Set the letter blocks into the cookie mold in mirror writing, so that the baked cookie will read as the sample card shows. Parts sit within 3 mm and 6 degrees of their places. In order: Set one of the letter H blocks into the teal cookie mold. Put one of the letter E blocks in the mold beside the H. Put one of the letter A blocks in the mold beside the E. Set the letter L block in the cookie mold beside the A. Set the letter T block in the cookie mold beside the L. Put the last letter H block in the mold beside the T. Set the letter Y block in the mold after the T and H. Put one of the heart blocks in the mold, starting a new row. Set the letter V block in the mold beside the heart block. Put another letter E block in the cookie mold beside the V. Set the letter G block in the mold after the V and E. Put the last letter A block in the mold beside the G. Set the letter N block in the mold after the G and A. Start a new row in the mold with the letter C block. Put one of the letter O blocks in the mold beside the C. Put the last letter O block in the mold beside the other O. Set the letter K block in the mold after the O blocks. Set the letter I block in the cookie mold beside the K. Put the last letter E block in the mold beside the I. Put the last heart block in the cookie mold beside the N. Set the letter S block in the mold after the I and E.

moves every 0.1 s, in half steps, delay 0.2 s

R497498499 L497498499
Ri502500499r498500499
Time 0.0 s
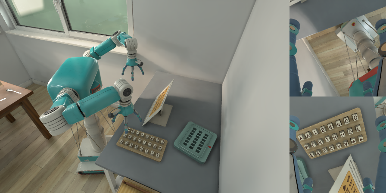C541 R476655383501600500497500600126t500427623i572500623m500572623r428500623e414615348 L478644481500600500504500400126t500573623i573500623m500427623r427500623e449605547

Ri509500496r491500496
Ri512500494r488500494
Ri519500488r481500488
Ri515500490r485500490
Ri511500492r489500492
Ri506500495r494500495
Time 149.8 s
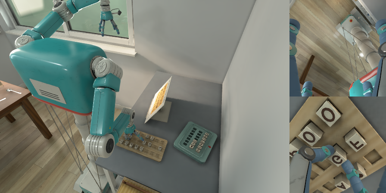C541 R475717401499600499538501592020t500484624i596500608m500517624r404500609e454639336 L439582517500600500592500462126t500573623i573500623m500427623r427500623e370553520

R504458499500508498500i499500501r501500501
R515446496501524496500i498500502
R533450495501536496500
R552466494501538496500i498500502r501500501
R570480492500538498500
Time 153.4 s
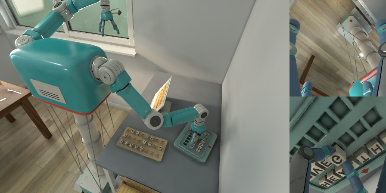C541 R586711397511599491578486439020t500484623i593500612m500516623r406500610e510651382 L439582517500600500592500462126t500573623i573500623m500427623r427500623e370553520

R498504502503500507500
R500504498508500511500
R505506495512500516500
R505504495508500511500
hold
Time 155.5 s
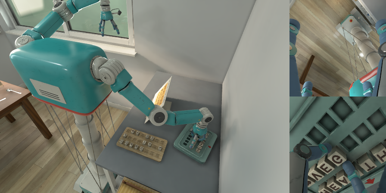C541 R586713396500600499579500438028t500479624i594500610m500520623r406500611e515647385 L439582517500600500592500462126t500573623i573500623m500427623r427500623e370553520

R469472493500466500500t500501500i502500499
R451480493500462502500m500499500r497500497
R435486490500462502500
R423492490502462502500
R414496491502462500500
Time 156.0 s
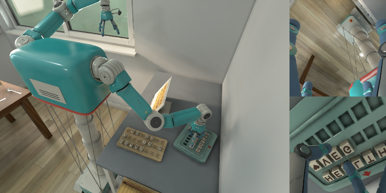C541 R580706395500600499590500456029t500479624i596500609m500521623r406500611e509650377 L439582517500600500592500462126t500573623i573500623m500427623r427500623e370553520

R414498495502462500500
R413498497500462502500
R415498499500462502500
R417498502502462502500
R417498504502462502500
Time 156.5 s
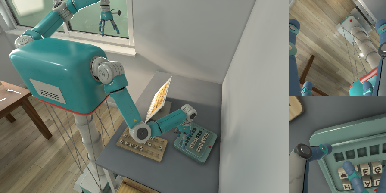C541 R558705394500600499600500491027t500480623i596500609m500520623r406500611e492654363 L439582517500600500592500462126t500573623i573500623m500427623r427500623e370553520

R416498506502462500500
R416498508500462500500
R418498510500464502500
R417498512502464502500
R419498514502462500500
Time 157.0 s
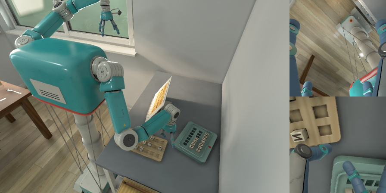C541 R535705395500600499597500526027t500480623i596500609m500520623r406500611e476653352 L439582517500600500592500462126t500573623i573500623m500427623r427500623e370553520

R418498518500462500500
R418496520500462502500
R418498522502462502500
R420504524502462500500
R419514526500462500500
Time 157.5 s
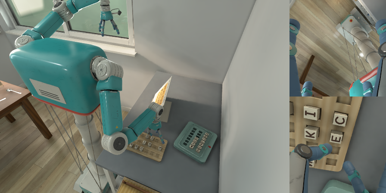C541 R513705400500600499582500558027t500480623i596500609m500520623r406500611e465649345 L439582517500600500592500462126t500573623i573500623m500427623r427500623e370553520

R423520527500462502500
R434522524500462502500
R449524519502462500500
R466524513502462500500
R481518507500472500500
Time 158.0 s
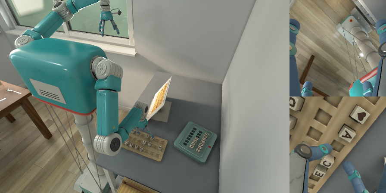C541 R493709407500600499556501583027t500480623i596500609m500520623r406500611e460647343 L439582517500600500592500462126t500573623i573500623m500427623r427500623e370553520

R491506503500486500500
hold
R500498500
hold
R500502500
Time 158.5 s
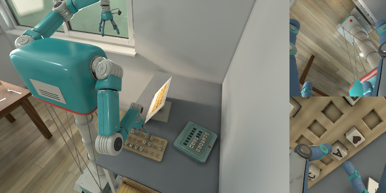C541 R488713409500600500538500592027t500480623i596500609m500520623r406500611e461646342 L439582517500600500592500462126t500573623i573500623m500427623r427500623e370553520

R500506502
R499512504e493508509
R500518502
R500516500
hold
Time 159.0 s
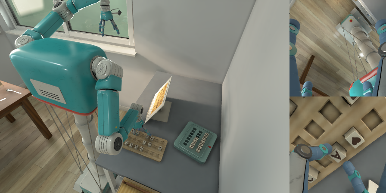C541 R488715409500600500538500592027t500480623i596500609m500520623r406500611e461647343 L439582517500600500592500462126t500573623i573500623m500427623r427500623e370553520

hold
hold
Rt500506500m500495500r497500498
hold
Rt500503500m500497500
Rt500502499i499500501m500497499r500500499
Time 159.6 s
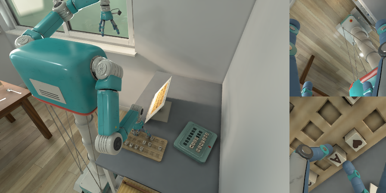C541 R488717409500600500538500592023t500483624i596500609m500519623r405500610e461648344 L439582517500600500592500462126t500573623i573500623m500427623r427500623e370553520

R500490500t500503499i498500502m500496499r502500501
R500474500r502500502
R505458497500508500500r501500501
R513448492500524498500t500502499r501500501
R528452486500534498500r502500501
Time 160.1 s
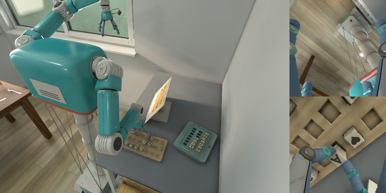C541 R488714409500600500539500592019t500485624i595500610m500517624r406500610e461647343 L439582517500600500592500462126t500573623i573500623m500427623r427500623e370553520

R546466479501538496500
R563478473501538496500
R575484471501538496500
R583488472501538496500
R583494472501538496500
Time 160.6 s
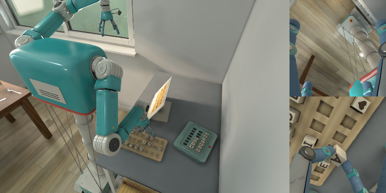C541 R500704404503600500566498575019t500484624i594500610m500517624r408500611e459646342 L439582517500600500592500462126t500573623i573500623m500427623r427500623e370553520

R585498474501538496500
R584498478501538496500
R586498482499538496500
R585498484499538496500
R585498488501538496500
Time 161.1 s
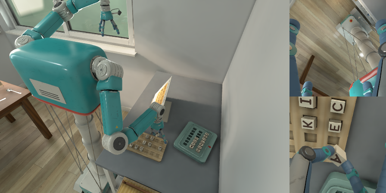C541 R522703398505600500588495548019t500484624i594500610m500517624r408500611e466650346 L439582517500600500592500462126t500573623i573500623m500427623r427500623e370553520

R584498490501538496500
R586498495501536496500
R585498497499536496500
R587498501499538494500
R587498503501538494500
